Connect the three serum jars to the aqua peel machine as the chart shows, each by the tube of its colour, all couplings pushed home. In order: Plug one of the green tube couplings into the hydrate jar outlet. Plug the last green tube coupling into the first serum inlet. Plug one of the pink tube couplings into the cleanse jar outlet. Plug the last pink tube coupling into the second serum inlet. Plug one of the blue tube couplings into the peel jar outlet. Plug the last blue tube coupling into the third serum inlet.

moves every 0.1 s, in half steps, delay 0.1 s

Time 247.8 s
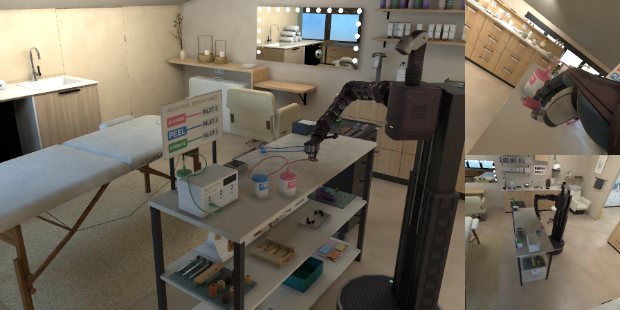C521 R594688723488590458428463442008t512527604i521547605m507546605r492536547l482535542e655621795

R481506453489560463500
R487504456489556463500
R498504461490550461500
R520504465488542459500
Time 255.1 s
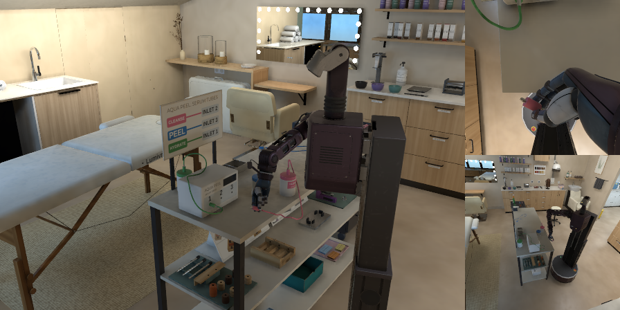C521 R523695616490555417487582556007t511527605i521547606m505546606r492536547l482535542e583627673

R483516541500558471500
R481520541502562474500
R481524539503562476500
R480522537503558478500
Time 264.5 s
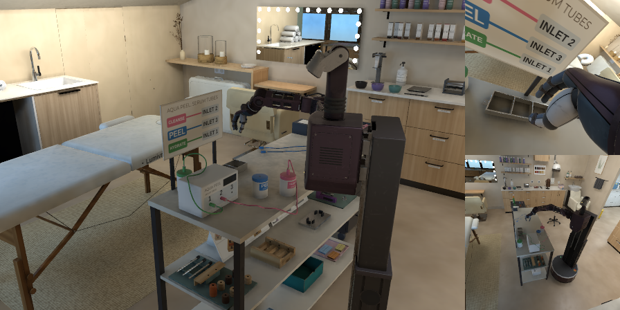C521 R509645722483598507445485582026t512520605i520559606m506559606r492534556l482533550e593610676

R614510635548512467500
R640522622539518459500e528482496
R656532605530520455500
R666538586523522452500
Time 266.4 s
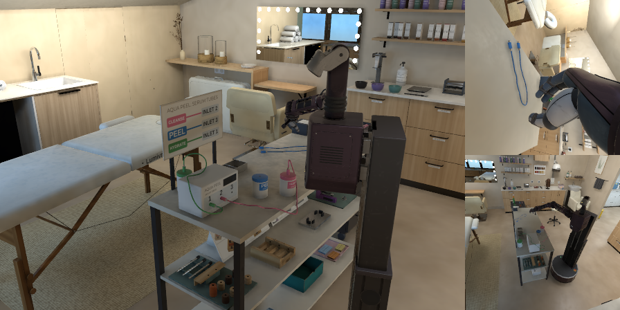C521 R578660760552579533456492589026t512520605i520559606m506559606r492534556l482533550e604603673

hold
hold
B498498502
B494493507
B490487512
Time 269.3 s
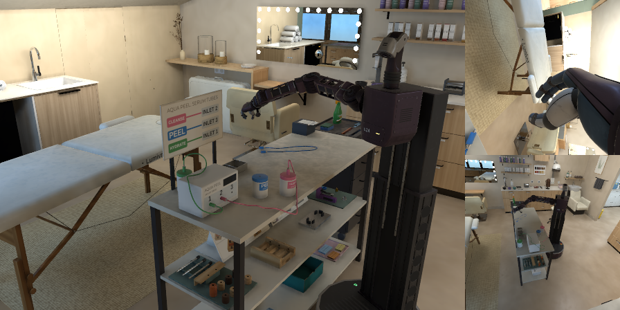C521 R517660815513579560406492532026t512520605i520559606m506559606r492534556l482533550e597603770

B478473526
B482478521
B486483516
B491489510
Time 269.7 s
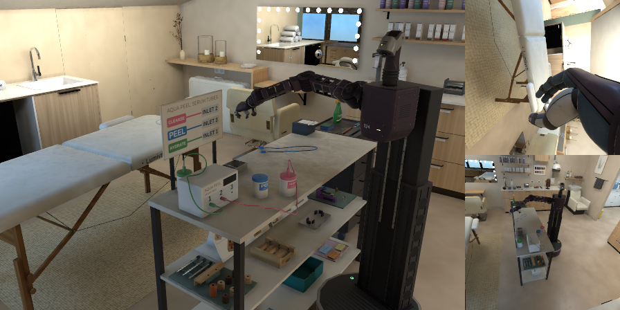C521 R511660817510579561404492526026t512520605i520559606m506559606r492534556l482533550e593603778

B496495506
hold
hold
hold
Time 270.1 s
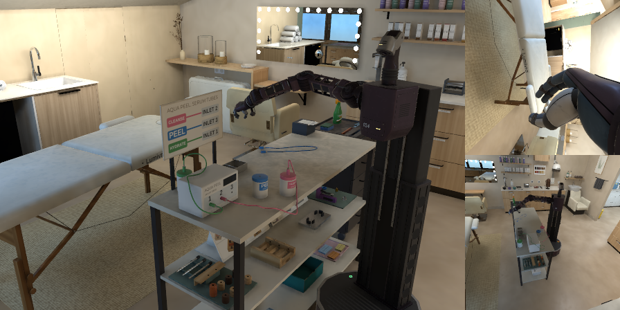C521 R510659816509579561404491526026t512520605i520559606m506559606r492534556l482533550e593603779

hold
hold
hold
hold
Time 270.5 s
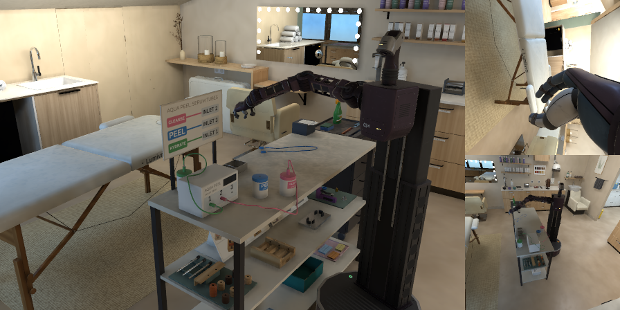C521 R510660816509579561404492526026t512520605i520559606m506559606r492534556l482533550e593603778

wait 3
R500498498
R495494495502500502500
R486486489501500504500
R477476485503498507500
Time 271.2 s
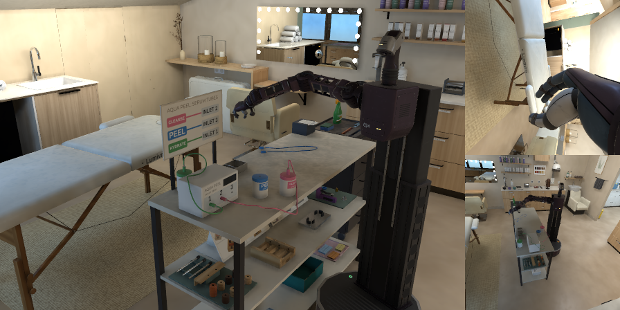C521 R508658815508579561404490526026t512520605i520559606m506559606r492534556l482533550e592603778

R469468483502498511500
R463462482503498513500
R461454481503500515500
R461450483503504517500
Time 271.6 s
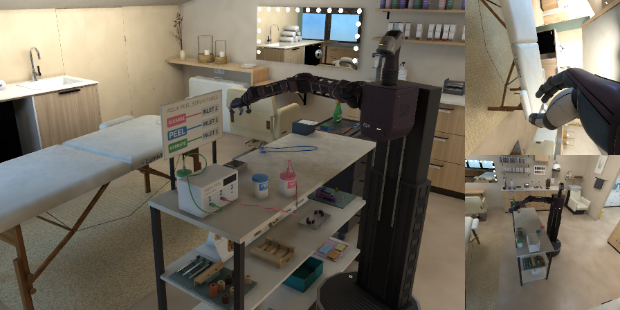C521 R502651813502578562405482525026t512520605i520559606m506559606r492534556l482533550e590606777

R464450488502506519500
R473452494500508518500
R483454504498512518500e484514486
R493462515496516518500e488512489
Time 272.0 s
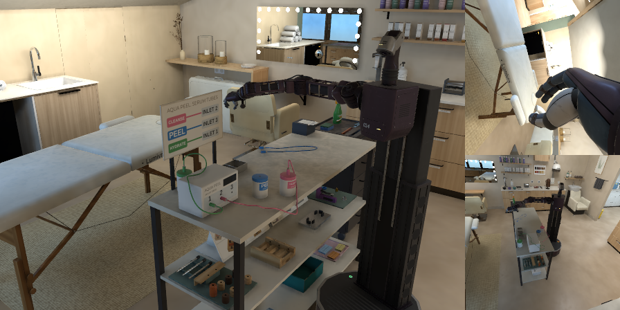C521 R496642812496578562409471530026t512520605i520559606m506559606r492534556l482533550e587608774

R505472526495518515500
R517480536493522513500
R528490543492524510500
R537500549492526509500e503498503
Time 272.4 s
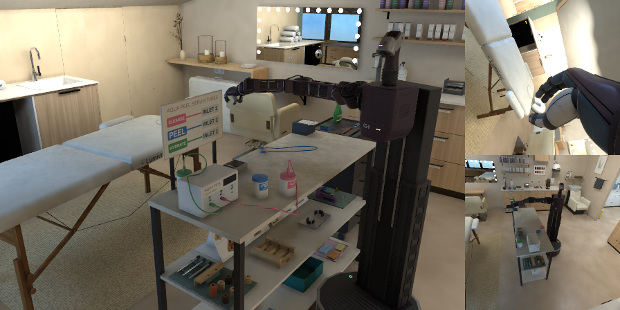C521 R498638819497581559418465544026t512520605i520559606m506559606r492534556l482533550e586609774

R546510551491526504500e507492506
R551516550489526502500e509490508
R551520548489524502500e510486508
R549522541490522500500
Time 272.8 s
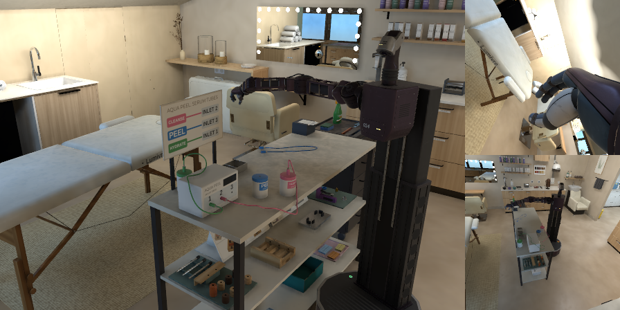C521 R507641829505585553427467560026t512520605i520559606m506559606r492534556l482533550e588606776

R544520534492518500500
R536518524494514499500e499616487
R526510514496510499500e507536504
R515500505e484636470
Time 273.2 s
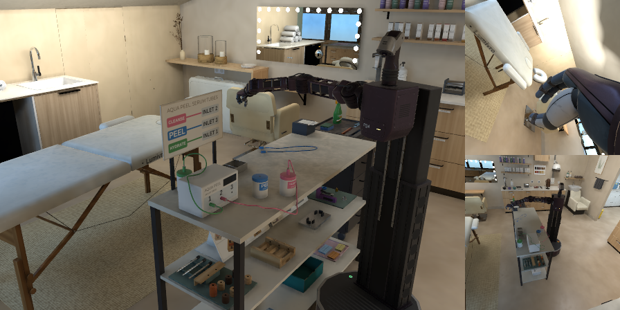C521 R513645835509587549433469568026t512520605i520559606m506559606r492534556l482533550e590607777

Re480628467
Re475638464
Re473632462
Re473624462
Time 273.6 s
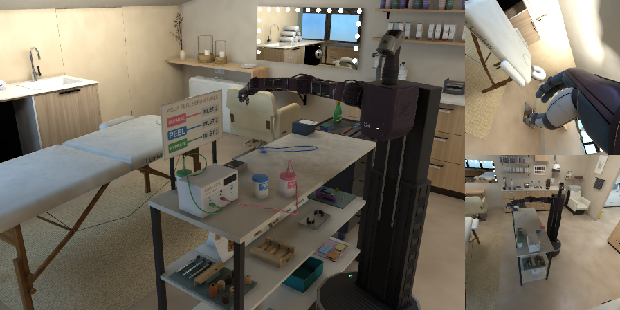C521 R515644836511587548435470570026t512520605i520559606m506559606r492534556l482533550e591609777

Re475616464
Re478610467
Re480606467
hold
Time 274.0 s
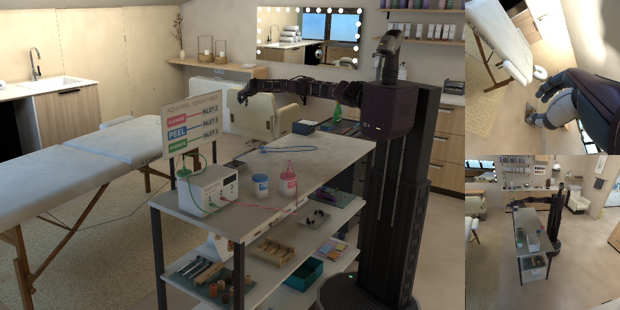C521 R514645835511587547435470570026t512520605i520559606m506559606r492534556l482533550e590610777

hold
R513506499495504503500
R524512501491512504500
R541522507484522509500
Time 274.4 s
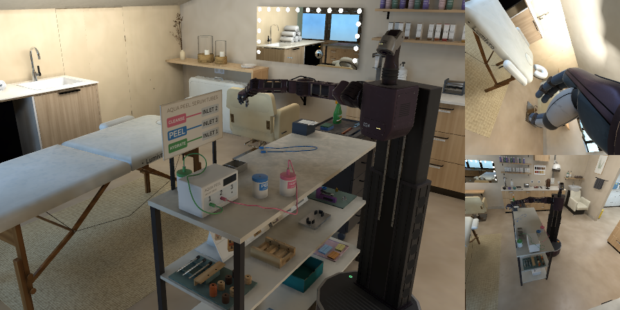C521 R517647836511589543439472574026t512520605i520559606m506559606r492534556l482533550e591611778

R557530510479530512500e527520516
R570538515474536515500e539526519
R576542516472540517500e539526519
R578546517472542518500e539534517
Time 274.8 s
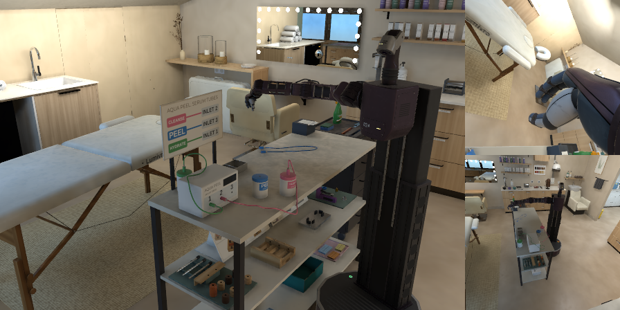C521 R528654838510596527458480589026t512520605i520559606m506559606r492534556l482533550e598616781

R578546517472540517500
R573544513472538517500
R567540512474536515500e532516511
R551530509481528510500e523504509
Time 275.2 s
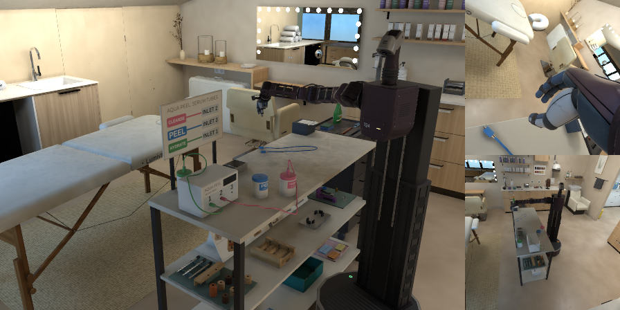C521 R542663841503600506485495599026t512520605i520559606m506559606r492534556l482533550e606623784

R534518505489518506500e513498505
R516508499493508503500e506498501
hold
hold
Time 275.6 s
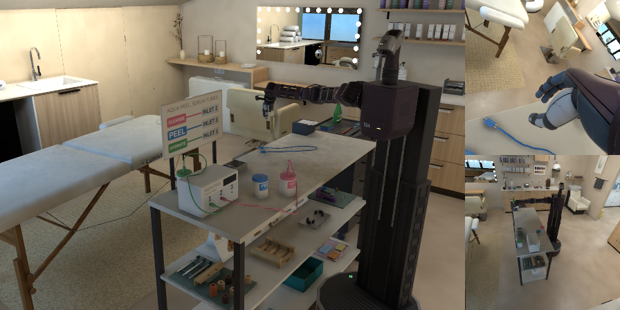C521 R547666842500600500493500600026t512520605i520559606m506559606r492534556l482533550e609623785

hold
R501500496
R501512496e496514499
R501528496e496530499
R500542498e496546499
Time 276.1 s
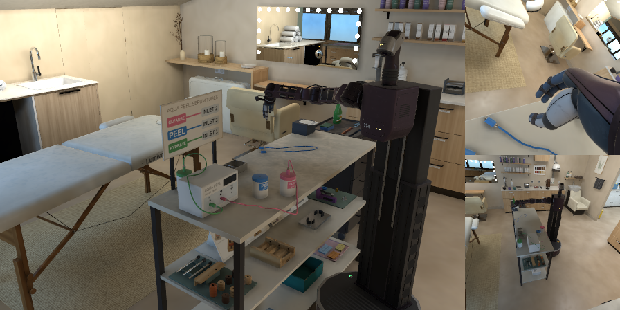C521 R547669842500600500493500600026t512520605i520559606m506559606r492534556l482533550e609625785

R500552498e495550497
R501558496e497550497
R501554496e496546499
R501548496e496546499
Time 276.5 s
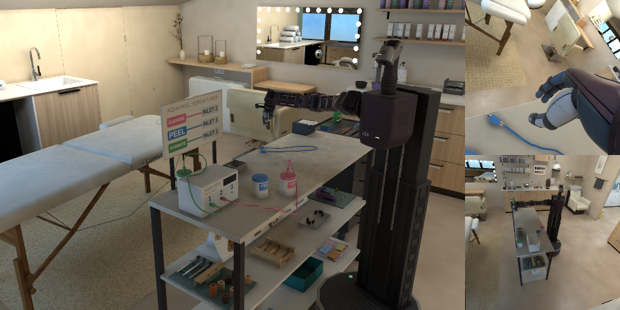C521 R547680842500600500493500600026t512520605i520559606m506559606r492534556l482533550e609635785

R501546496e496548499
R501546496e496548499
R501546496e496548499
R501542496e496548499
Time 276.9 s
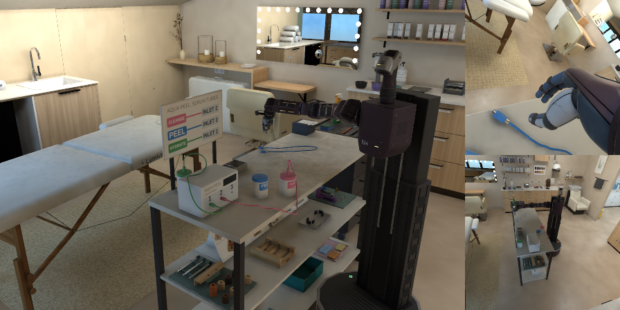C521 R547690842500600500493500600026t512520605i520559606m506559606r492534556l482533550e609645785

R501532496e496544499
R500518498e494528499
hold
R501500496
